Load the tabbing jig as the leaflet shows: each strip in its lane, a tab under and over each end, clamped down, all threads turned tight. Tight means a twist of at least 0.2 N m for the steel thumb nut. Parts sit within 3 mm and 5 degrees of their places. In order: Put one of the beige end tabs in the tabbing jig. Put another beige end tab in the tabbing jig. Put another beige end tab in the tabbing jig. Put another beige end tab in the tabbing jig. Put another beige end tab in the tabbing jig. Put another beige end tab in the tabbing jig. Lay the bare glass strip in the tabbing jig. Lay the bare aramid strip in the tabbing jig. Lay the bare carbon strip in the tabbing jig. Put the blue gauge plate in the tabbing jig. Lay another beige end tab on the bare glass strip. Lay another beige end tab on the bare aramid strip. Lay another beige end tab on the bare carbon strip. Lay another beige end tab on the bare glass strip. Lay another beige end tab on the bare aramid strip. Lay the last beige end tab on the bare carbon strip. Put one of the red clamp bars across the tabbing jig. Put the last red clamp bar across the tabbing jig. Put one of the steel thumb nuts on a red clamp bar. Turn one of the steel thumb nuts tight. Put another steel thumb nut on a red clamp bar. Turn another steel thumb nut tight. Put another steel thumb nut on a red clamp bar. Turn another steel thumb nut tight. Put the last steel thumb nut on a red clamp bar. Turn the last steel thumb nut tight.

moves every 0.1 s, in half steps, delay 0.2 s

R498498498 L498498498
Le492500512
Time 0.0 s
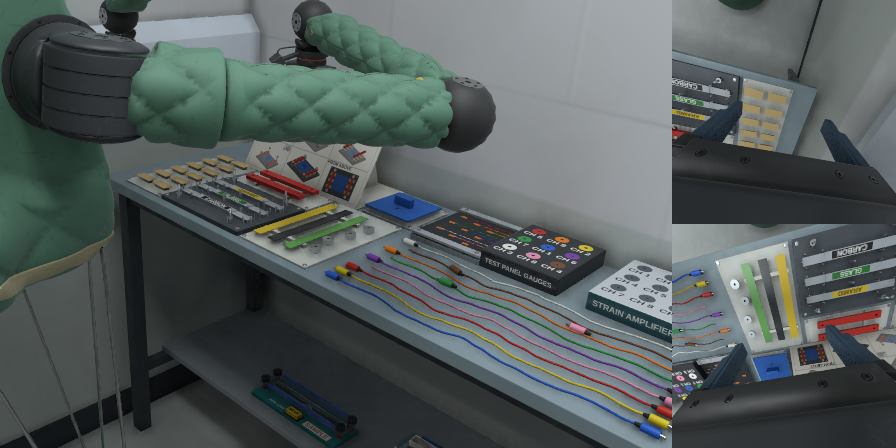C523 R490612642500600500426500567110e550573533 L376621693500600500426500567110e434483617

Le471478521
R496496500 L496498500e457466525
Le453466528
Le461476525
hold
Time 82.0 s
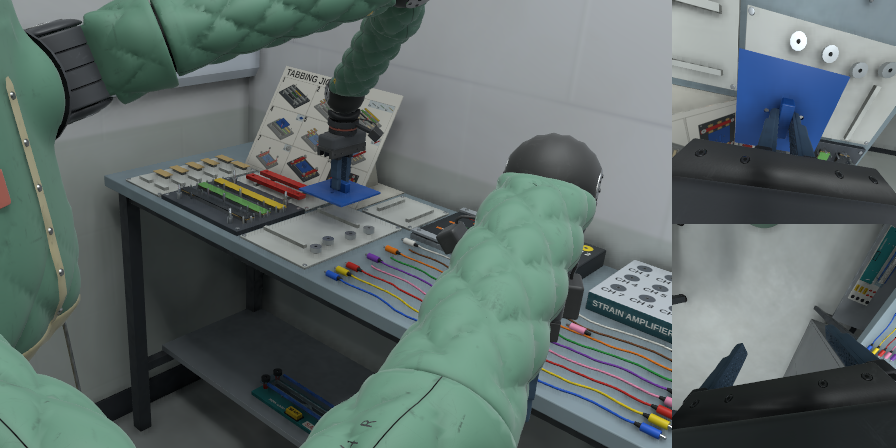C523 R552612409500600500519500598110e489573300 L504650650501600500431501428016e523519551

L393496522e478504549
L395496526e474506553
L391496530e472508555
L395496529e470510555
L393496532500498502500e468512557
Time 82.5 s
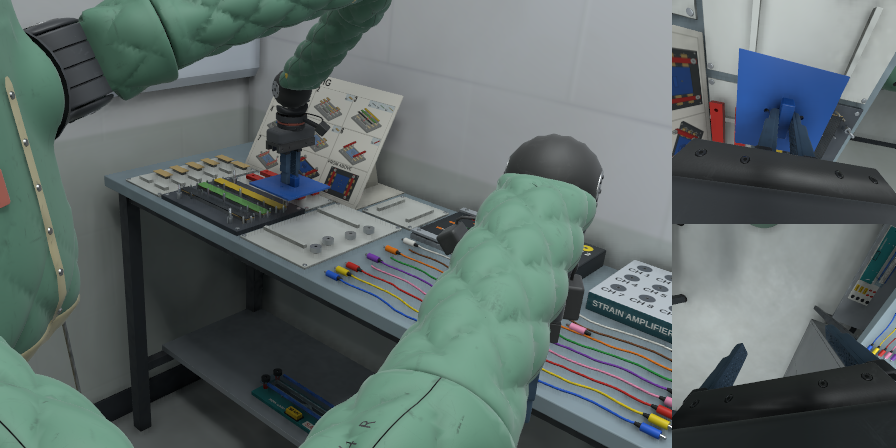C523 R553612409500600500519500598110e489573300 L475650657501600500431501428016e514517567

L395498533
L403504533500500500500
L413514531
L447526518
L476530507e489522522
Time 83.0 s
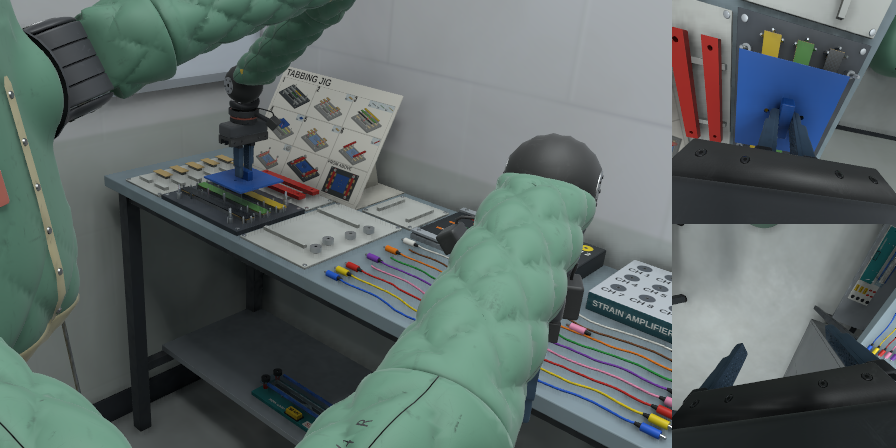C523 R552612409500600500519500598110e489573300 L448652666500600500431500428016e503520584

L494518500e496514510
hold
hold
hold
L496506500
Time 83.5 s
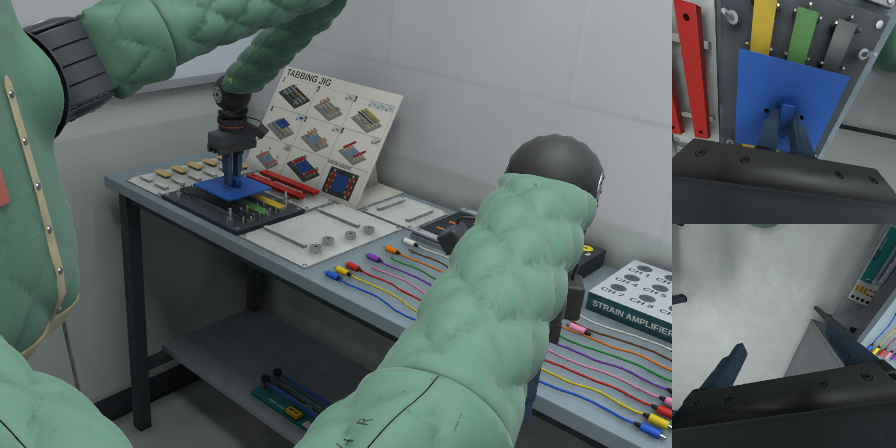C523 R553612409500600500519500598110e489573300 L445657667500600500431500427016e501522588

L498516500
L498520498
L498516498
L498512498
L498506498
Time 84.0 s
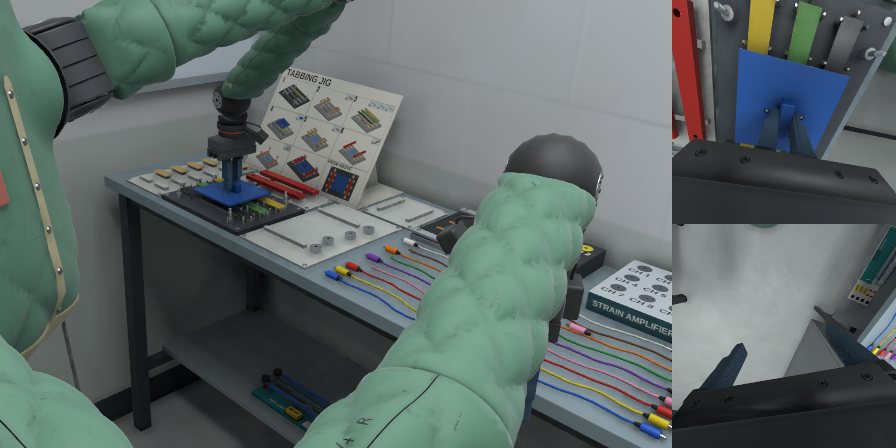C523 R553612409500600500519500598110e489573300 L445661667500600500431500427016e500525589

L498502498
L498500498
hold
hold
hold
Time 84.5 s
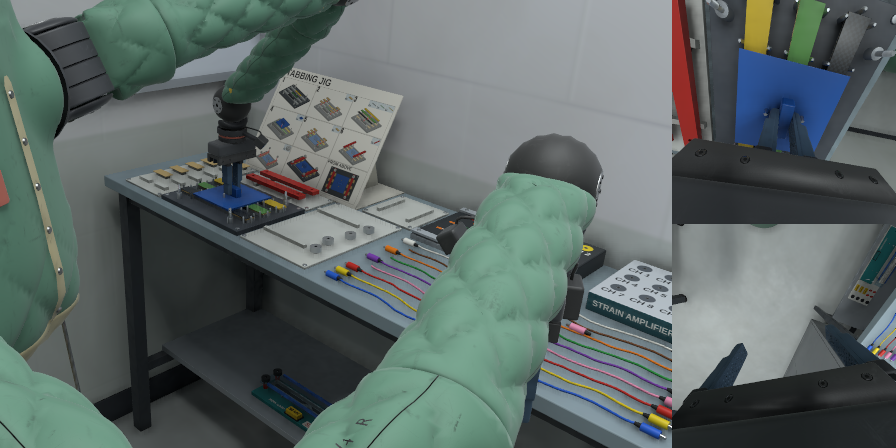C523 R553612409500600500519500598110e489573300 L445663667500600500431500428016e500526590

hold
hold
hold
hold
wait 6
L498498498500500500510
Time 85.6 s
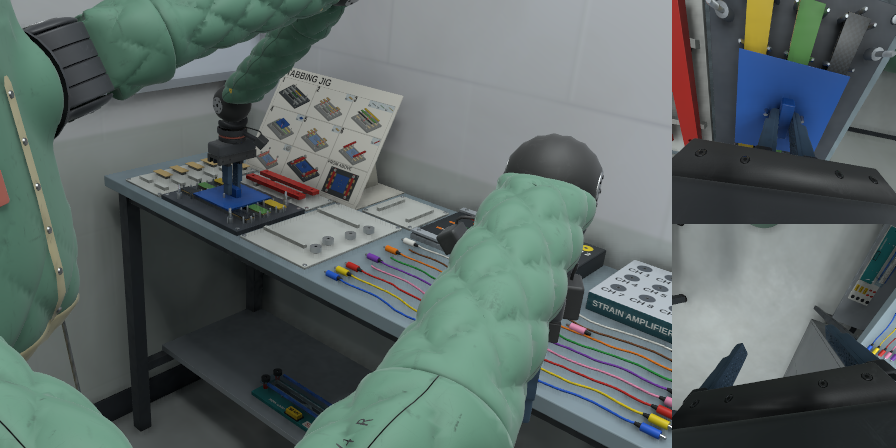C523 R553612409500600500519500598110e489573300 L445663667500600500431500427016e500526590

L498498498500500500507
hold
hold
L498490498
L498464498
L496442508500500498513e509480482
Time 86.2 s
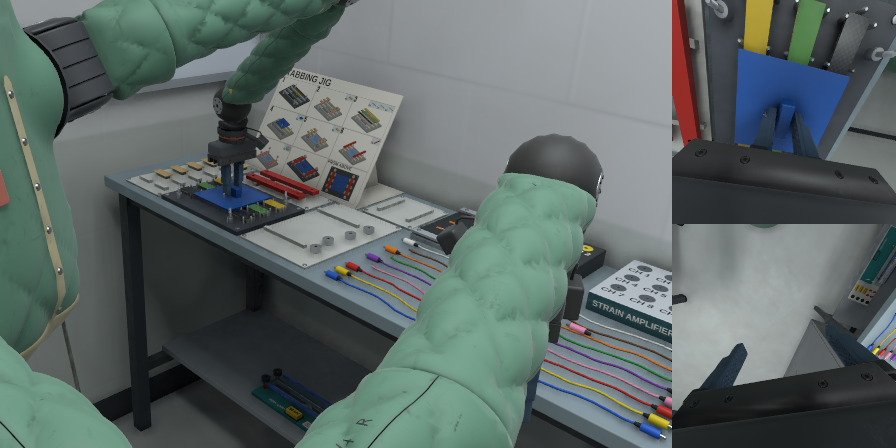C523 R553612409500600500519500598110e489573300 L445663667500600500431500427023e500526590

L495444540e498496500
L493462576e487522522
L493482598e477540539
L492494606e469544545
L492498606e464550549
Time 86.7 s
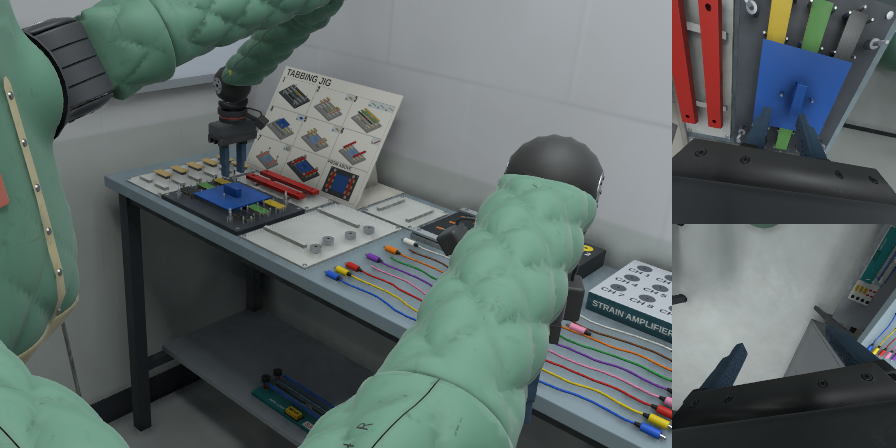C523 R552612408500600500519500598110e489573300 L445652679500600500431500427036e497527593

L491496602e460550549
L491494602502500500500e454548550
L493494602e444550556
L493498604e438556556
L493504600e434560554
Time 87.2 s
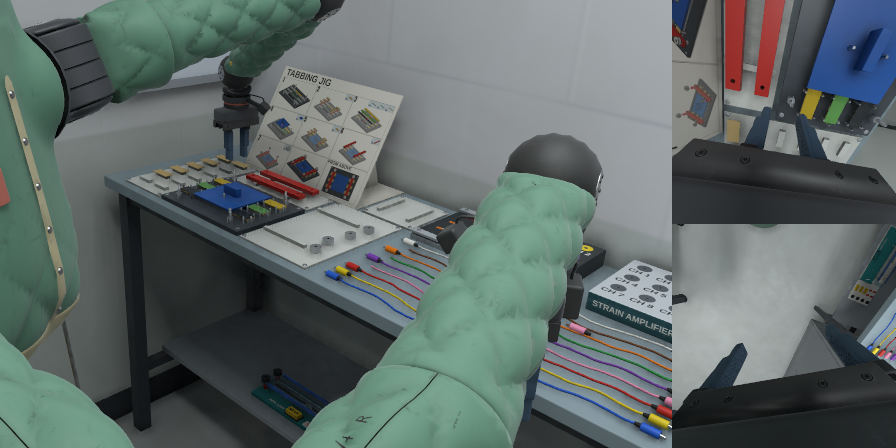C523 R553612409500600500519500598110e489573300 L443652708500600499431499427036e484539608

L493516596e422560557
L495528578
L496534548
L497530518
L500516500
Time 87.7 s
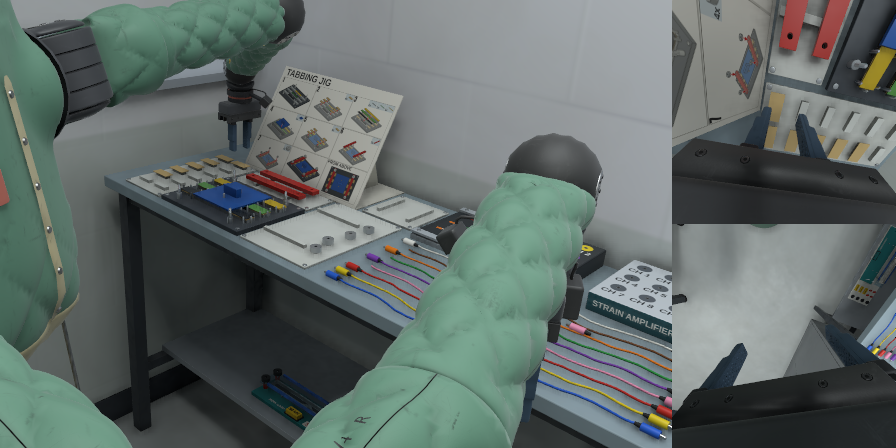C523 R552612409500600500519500598110e489573300 L442658733500600499431499427036e465552621

L500502496
hold
hold
hold
L498500498
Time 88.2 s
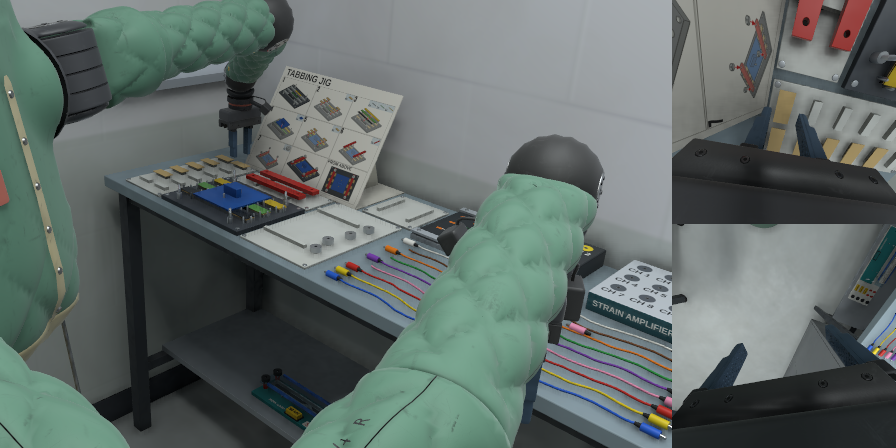C523 R553612409500600500519500598110e489573300 L442661734500600500431500427036e464554621

L498512498
L500524498
L498526498
L498520496
L498510496
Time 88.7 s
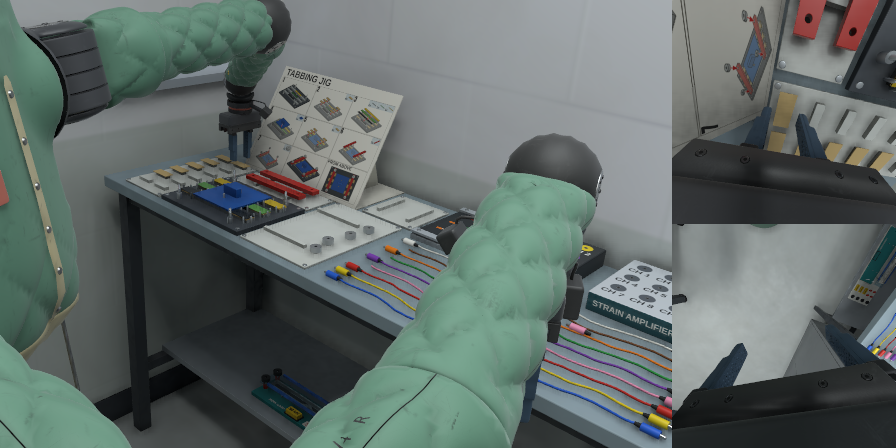C523 R553612409500600500519500598110e489573300 L442666734500600500431500427036e462556622

L498502496
hold
hold
L498494498500500500484
hold
